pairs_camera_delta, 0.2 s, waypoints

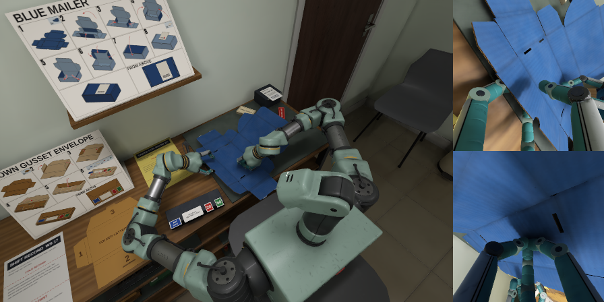R 78 58 1027, -36 34 87, -37 80 -46, 0, tips 0 -7 145, 3 3 144, -8 3 147. L -79 53 1021, 62 4 78, 47 -82 -33, 40, tips 0 27 146, 24 -16 147, -23 -16 147. Base. Camera 862, -6 -63 -77

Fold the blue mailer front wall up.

R: position x=+2 y=+7 z=+10 rotation rx=-0.3 ry=+0.6 rz=-0.2 thumb thumb_x=+0 thumb_y=+0 thumb_z=+0 index index_x=+1 index_y=-1 index_z=+1 middle middle_x=+4 middle_y=-1 middle_z=-1 | L: position x=+4 y=-11 z=-5 rotation rx=-1.6 ry=-1.6 rz=+1.4 grip=-1 thumb thumb_x=+0 thumb_y=+1 thumb_z=+0 index index_x=+0 index_y=+3 index_z=+0 middle middle_x=-1 middle_y=+3 middle_z=+0 | base forward=+0 left=+0 turn_left=+0.0
